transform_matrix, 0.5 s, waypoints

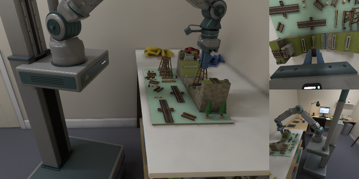R 660 71 149, 0 0 -100, -26 97 0, 14. Base. Camera 548 -745 440, -21 86 -47, 97 23 0
matrix: -0.965 -0.261 0.002 0.660 -0.261 0.965 -0.004 0.071 0.000 -0.005 -1.000 0.149; gripper: 0.014
base: 0.000 0.000 0.000

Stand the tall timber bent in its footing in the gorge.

matrix: -0.965 -0.261 0.005 0.661 -0.261 0.965 0.003 0.071 -0.006 0.002 -1.000 0.136; gripper: 0.013
